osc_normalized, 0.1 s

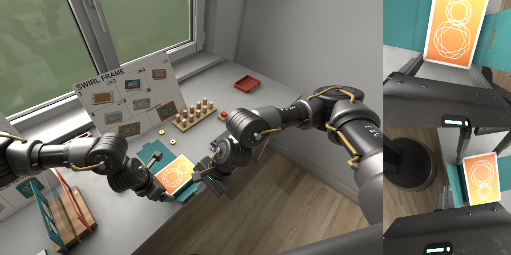R 363 -96 59, -1 42 -91, 85 49 22, 0. L 425 27 19, 19 -33 -92, -86 -51 0, 104. Base. Camera 126 -18 641, 66 -15 -74, -22 -97 0

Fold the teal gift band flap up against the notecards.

[0.059, 0.031, 0.016, -0.019, 0.077, -0.003, 1.00, 0.000, 0.000, 0.000, 0.000, 0.000, 0.000, -0.67, 0.000, 0.000, 0.000]
